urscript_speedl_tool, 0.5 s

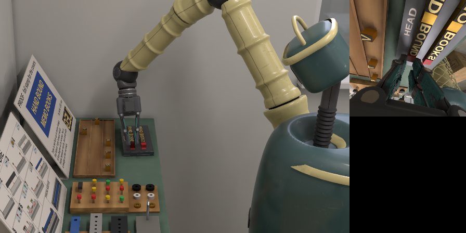R -94 946 1763, 15 88 -45, 98 -9 15, 16. Base. Camera 997, 2 43 90, 100 -5 0

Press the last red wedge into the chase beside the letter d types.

speedl(in_tool([0.009, 0.007, 0.019, 0.14, 0.01, -0.08]), a=5)
rq_move(255)
set_base([0.000, 0.000, 0.002])
